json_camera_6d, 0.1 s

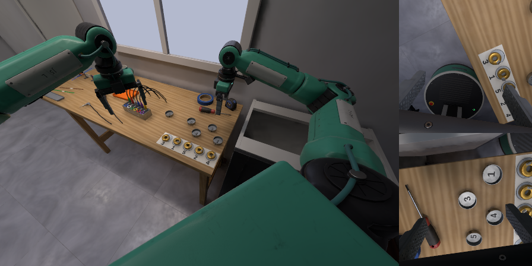R 105 -130 619, -1 68 73, -39 67 -63, 110. L -268 -102 507, 0 67 75, 88 -35 32, 110. Camera 553, 0 -66 -75
{"right": {"position": [0.105, -0.130, 0.619], "rotation": [0.920, 0.295, -0.258, -0.392, 0.671, -0.630], "gripper": 0.110}, "left": {"position": [-0.268, -0.102, 0.507], "rotation": [-0.477, -0.657, 0.584, 0.879, -0.355, 0.318], "gripper": 0.110}}

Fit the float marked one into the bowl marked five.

{"right": {"position": [0.099, -0.131, 0.616], "rotation": [0.927, 0.282, -0.249, -0.376, 0.688, -0.621], "gripper": 0.110}, "left": {"position": [-0.268, -0.102, 0.507], "rotation": [-0.477, -0.658, 0.583, 0.879, -0.356, 0.317], "gripper": 0.110}}
